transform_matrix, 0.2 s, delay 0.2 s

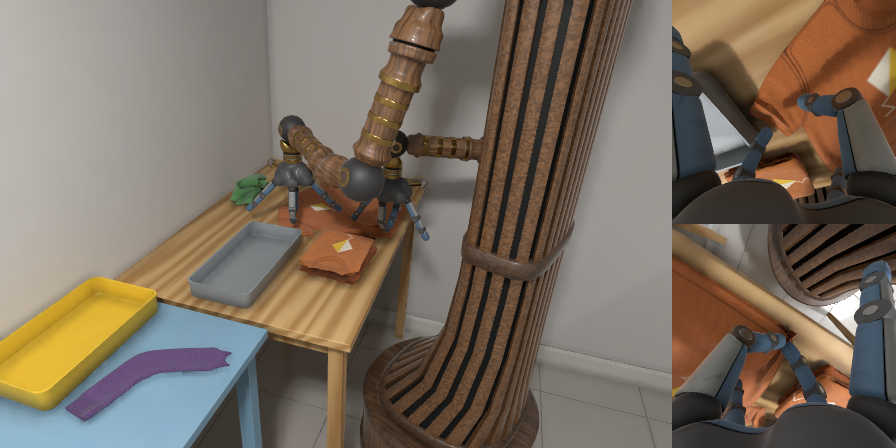R 287 17 835, 0 0 -100, -14 99 0, 0, tips 0 -10 174, 129 0 171, 0 8 173, -125 0 173. L 552 178 861, 0 0 -100, 64 -77 0, 60, tips 0 40 179, 145 0 159, 0 -40 179, -146 0 158. Base. Camera -452 1206 1580, 55 -69 -47, -77 -63 2
right matrix: -0.990 -0.138 -0.002 0.287 -0.138 0.990 0.002 0.017 0.001 0.002 -1.000 0.835; gripper: 0.000; thumb: 0.000 -0.010 0.174; index: 0.129 0.000 0.171; middle: 0.000 0.008 0.173; ring: -0.125 0.000 0.173
left matrix: 0.767 0.642 -0.002 0.552 0.642 -0.767 0.002 0.178 0.000 -0.003 -1.000 0.861; gripper: 0.060; thumb: 0.000 0.040 0.179; index: 0.145 0.000 0.159; middle: 0.000 -0.040 0.179; ring: -0.146 0.000 0.158
base: 0.000 0.000 0.000

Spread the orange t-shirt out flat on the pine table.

right thumb: 0.000 0.005 0.163; index: 0.130 0.000 0.170; middle: 0.000 -0.016 0.155
left matrix: 0.767 0.642 -0.002 0.554 0.642 -0.767 0.003 0.180 0.000 -0.003 -1.000 0.842; index: 0.146 0.000 0.158; ring: -0.146 0.000 0.157
